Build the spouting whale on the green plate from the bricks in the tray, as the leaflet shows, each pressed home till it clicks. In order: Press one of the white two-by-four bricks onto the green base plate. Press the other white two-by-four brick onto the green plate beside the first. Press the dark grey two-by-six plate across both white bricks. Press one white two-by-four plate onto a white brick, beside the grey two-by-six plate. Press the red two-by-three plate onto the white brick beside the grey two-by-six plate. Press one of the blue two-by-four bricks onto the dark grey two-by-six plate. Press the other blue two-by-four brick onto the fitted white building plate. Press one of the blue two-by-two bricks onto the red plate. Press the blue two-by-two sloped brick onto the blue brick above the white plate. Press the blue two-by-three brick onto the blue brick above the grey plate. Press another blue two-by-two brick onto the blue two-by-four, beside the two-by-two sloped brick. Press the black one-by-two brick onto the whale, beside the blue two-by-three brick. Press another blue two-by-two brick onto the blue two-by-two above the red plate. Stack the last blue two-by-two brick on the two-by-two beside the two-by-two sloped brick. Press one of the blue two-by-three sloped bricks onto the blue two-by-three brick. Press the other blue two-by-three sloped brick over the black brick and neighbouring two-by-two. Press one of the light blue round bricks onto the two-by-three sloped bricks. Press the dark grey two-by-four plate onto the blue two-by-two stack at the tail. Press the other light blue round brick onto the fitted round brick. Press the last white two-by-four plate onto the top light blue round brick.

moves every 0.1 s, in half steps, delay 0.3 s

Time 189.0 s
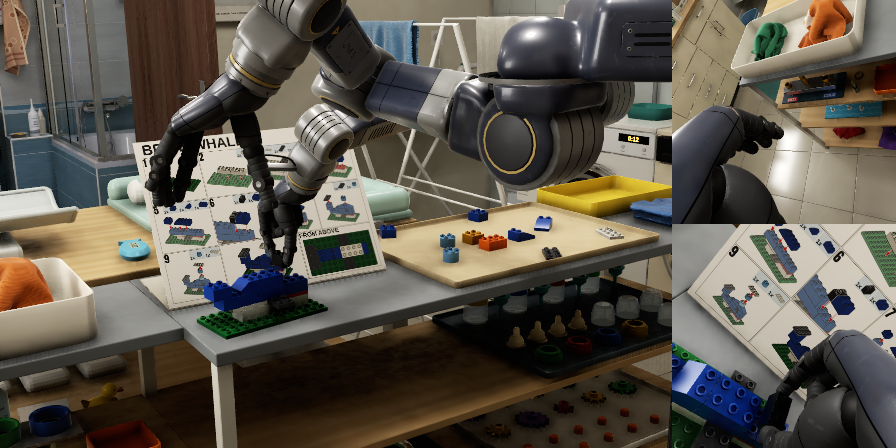C515 R475596577500600501439499580016t515525624i515566626m507545562r490542556l478541551e542538615 L468547469500600500592500461096t515512623i521394624m504394625r487393622l472396602e507521524

R501524497
R499518496
R499512496
R499508498
hold
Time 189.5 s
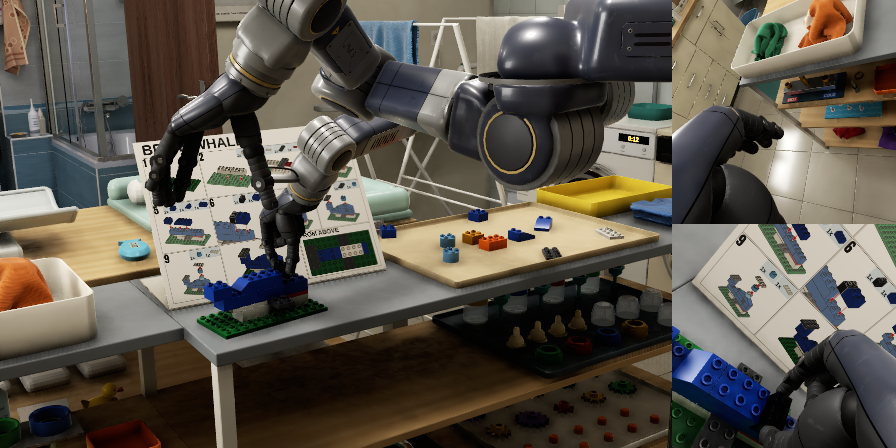C515 R475601577500600501438499579016t515525624i515566626m507545562r490542556l478541551e542540615 L468547470500600500592500461096t515512623i521394624m504394625r487393622l472396602e507521524

hold
Rt503514497r500501500
hold
Rt503516496i502485496
R504502499t504521494i503480494
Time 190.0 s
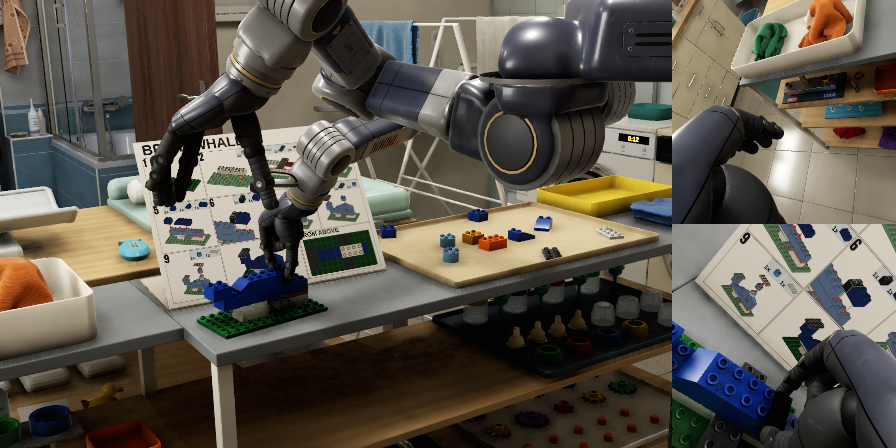C515 R475601577500600501438499579016t514525624i515566626m507545562r490542556l478541551e541541615 L468547469500600500592500461096t515512623i521394624m504394625r487393622l472396602e507521524

R503502497t503522493i503479493
R503504497i503478493
R502506499t502522494
R503512501
R503520501
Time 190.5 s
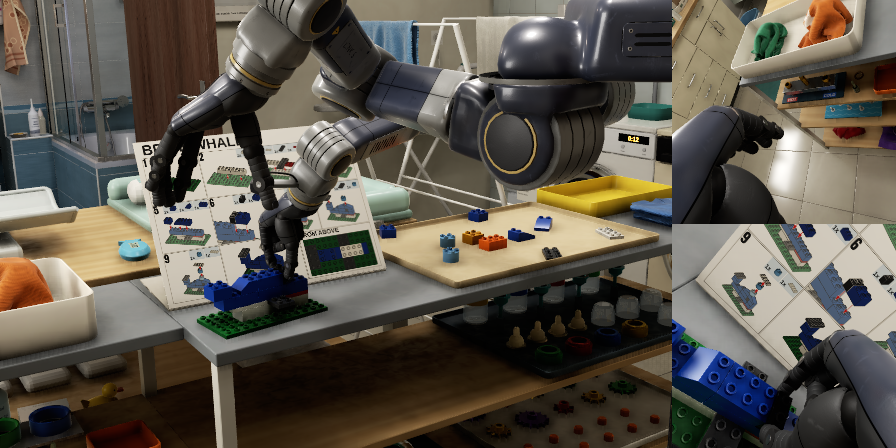C515 R475602576500600501438499579015t515526624i515566626m507545562r490543556l478541551e541541615 L468547470500600500592500461096t515512623i521394624m504394625r487393622l472396602e507521524

hold
hold
R502510499
R502504499
hold
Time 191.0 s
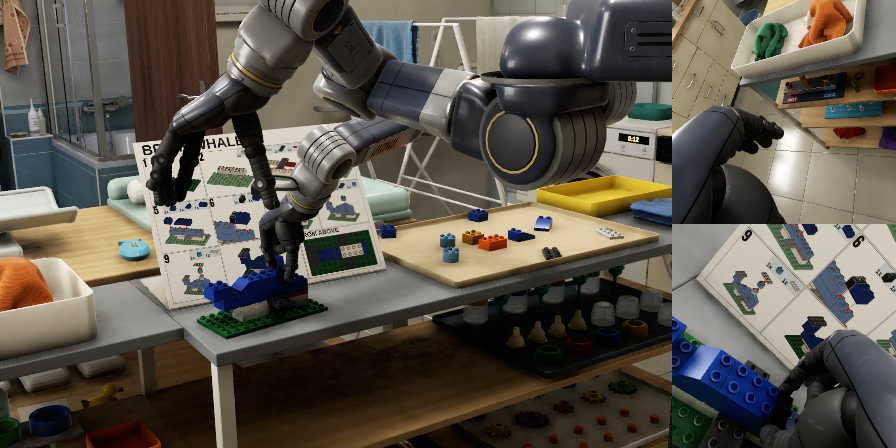C515 R475603576500600501438499579015t515526624i515566626m507545562r490543556l478541551e541542615 L468547469500600500592500461096t515512623i521394624m504394625r487393622l472396602e507521524

Re497496497
hold
hold
R503504501t502517496i503483495
R503502501t501506499i501494499
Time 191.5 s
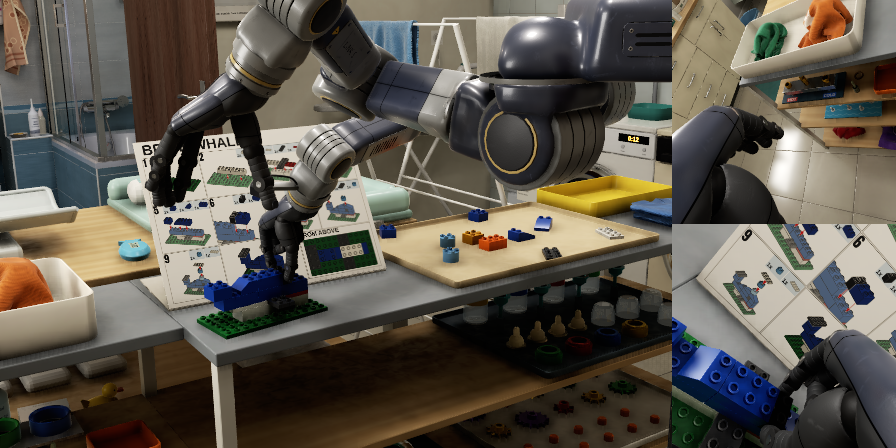C515 R475602576500600501439499579015t515526624i515566626m507545562r490543556l478541551e541541614 L468547469500600500592500461096t515512623i521394624m504394625r487393622l472396602e507521524

R502500499t500499500i500501500
Rt500498500i500502500
R502498499t500497500i500503500
R504490499t500496500i500504500
R502462499t500494500i500507500m500499505r500499502l500500503
R502442499t500497500i500505500m500498507r500498506l500499503
R502456499t500499500m500499508r500499504l501498506
R502484499m499499507
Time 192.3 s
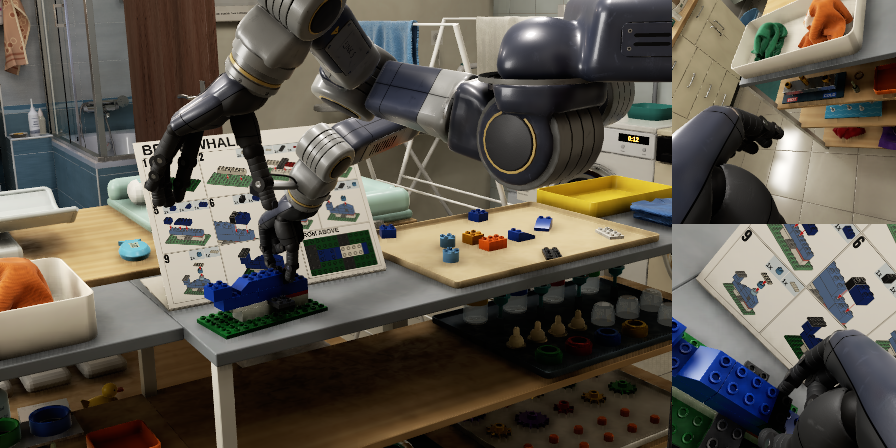C515 R475601576500600501438499579022t515521624i515571626m507545562r490543556l478541551e541540615 L468547470500600500592500461096t515512623i521394624m504394625r487393622l472396602e507521524

Rr500498503l500500503
Rm500500503r500498504l500500502
Rl500500502
hold
Ri500501500
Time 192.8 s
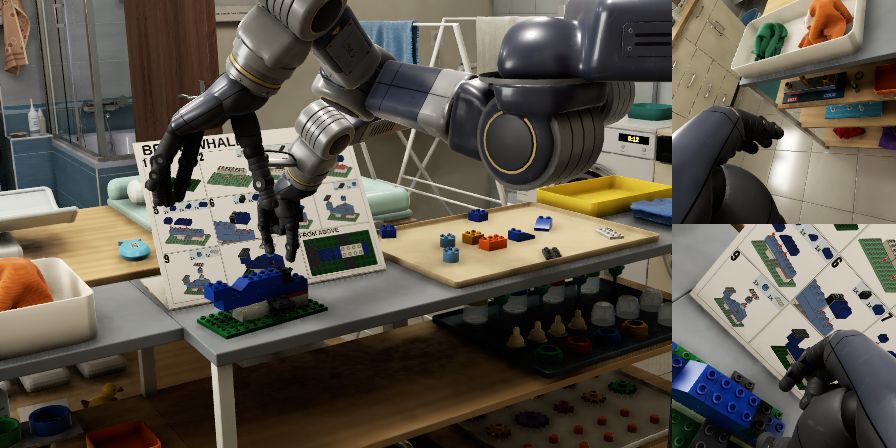C515 R475594576500600501438499579025t515519624i515575626m506543573r490540562l478540557e541537615 L468547470500600500592500461096t515512623i521394624m504394625r487393622l472396602e507521524

Rt500493501i500509501
Rt500482501i500520500r500500501
Rt500473500i500525499r500501501
Rt500476498i500521497
hold
hold
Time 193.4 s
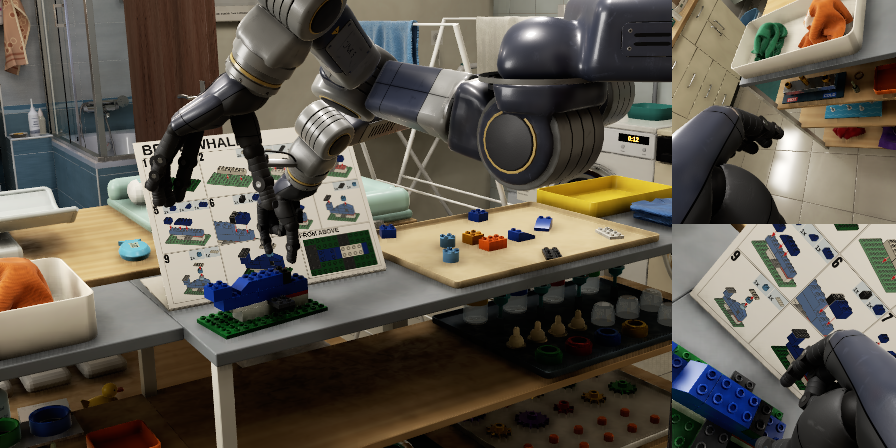C515 R475594576500600501438499579043t515508626i515589627m507543574r490539565l478539559e541538615 L468547470500600500592500461096t515512623i521394624m504394625r487393622l472396602e507521524

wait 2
Rt500499500
hold
R504498500t500501500i500498500
R524498506500496500500t500510502i500490501e514494514
R549500516500492500500t500514502i500488501e537494537
R574504528500486500500t500514501e561496554
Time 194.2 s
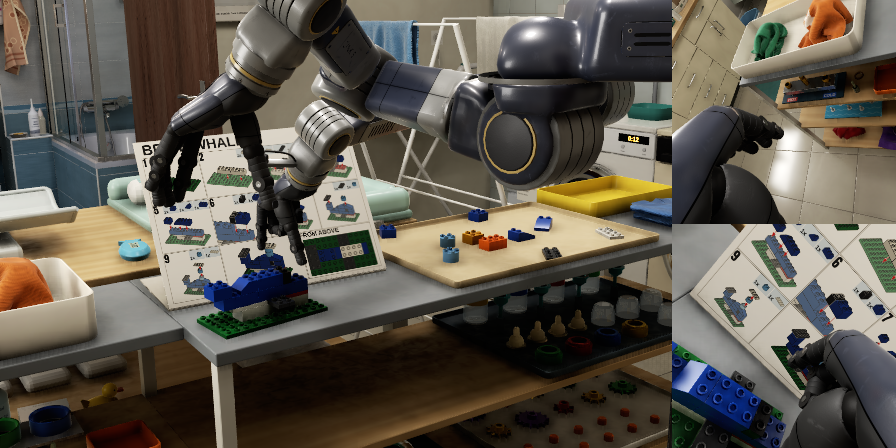C515 R475594576500600501438499579070t515488623i515602625m507543574r490540566l478539559e541538615 L468547469500600500592500461096t515512623i521394624m504394625r487393622l472396602e507521524

R593504538500480500500i500492491e583500563
R600506544500478500500i500491486e602494567
R599508548500478500500t500500497i501489483e617492563
R595508554499478498500t500505493i501490489e634492555
R591508560499478498500t501511485i502491495e648490541
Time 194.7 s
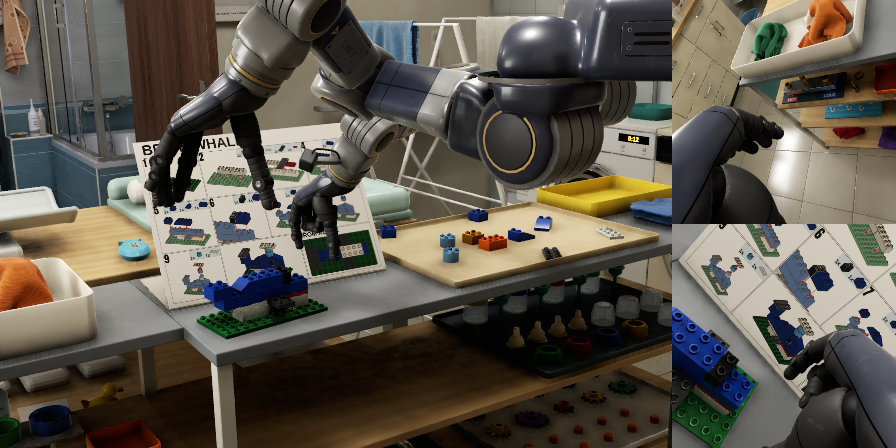C515 R495595585500600501428499569044t515504625i515584619m507543574r490540566l478539559e560536629 L468547470500600500592500461096t515512623i521394624m504394625r487393622l472396602e507521524

R588510565499478498500t501511484i501497499e659480526
R584508571500478500500t501509488i501497500e668476503
R574508579500478500500t500505497i500499500e667468484
R566508586499478498500t499503502i501492498m500500499r500500499l501500499e653456468
R558508592499478498500t500504499i499499500m500500501r500500501l501500500e621444459
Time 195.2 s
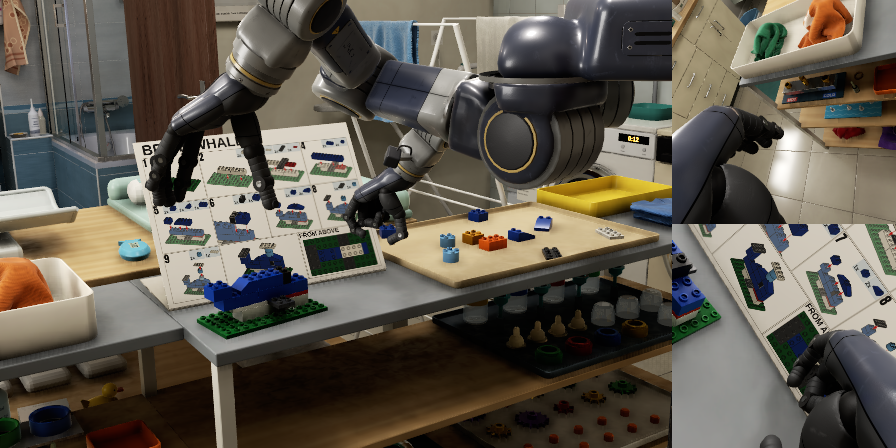C515 R519598601500600501415499552027t516517608i517573608m507543574r490540566l478539559e601532638 L468547470500600500592500461096t515512623i521394624m504394625r487393622l472396602e507521524

R548510595499478498500t500505497i500495499m500500499r500500499e579432460
R534510596498478501500t501512494i501492496m500500497r500500497l500500498
R521506595500478500500t501500499i500503500m499500500r500500501l500500501e515456482
R512504596503480501500r500500501e506494493
R504504597501480502500m500500502e512540504
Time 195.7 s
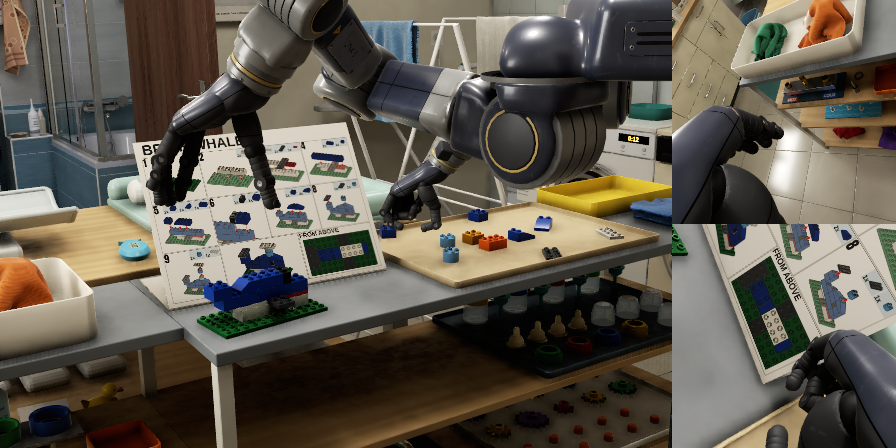C515 R534601629501600500405501532011t516527605i518564605m507544572r490540564l479540558e629516628 L468547470500600500592500461096t515512623i521394624m504394625r487393622l472396602e507521524

R498504597500478500500t500498501m500500501e507574512
R490506598500476500500
R482508601500476500500
R475508603502476499500
R470508601502478499500
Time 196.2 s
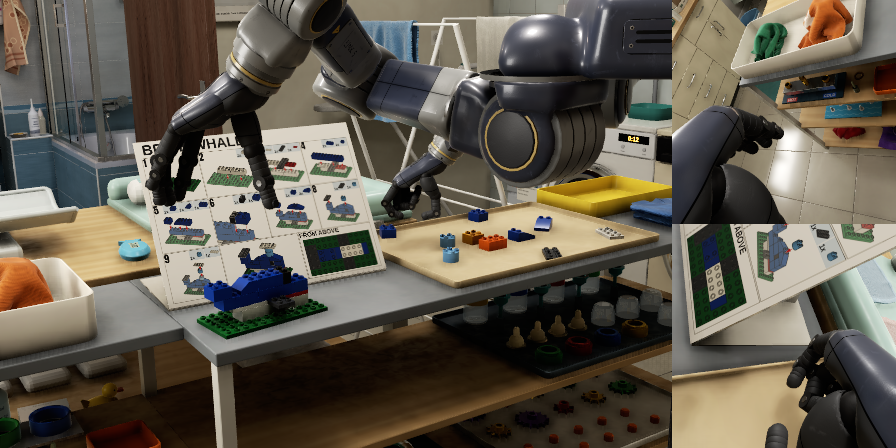C515 R534602654501600500401501515020t517522607i517572607m506543574r490540566l479539560e630528629 L468547470500600500592500461096t515512623i521394624m504394625r487393622l472396602e507521524

R467508595502478499500
R468510587502480499500
R472514573502484499500
R478516555502488499500
R490508529
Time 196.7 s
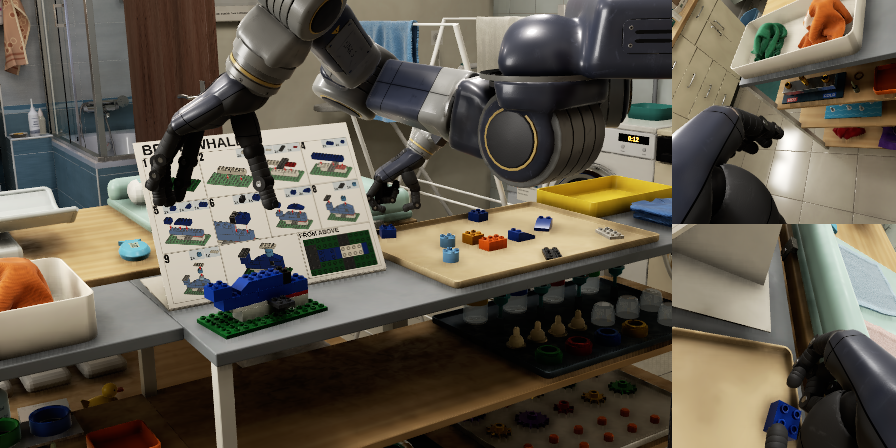C515 R526605681501600499400501494020t517523607i517572607m506543574r490540566l479539560e609543636 L468547470500600500592500461096t515512623i521394624m504394625r487393622l472396602e507521524

hold
hold
hold
hold
R502500495
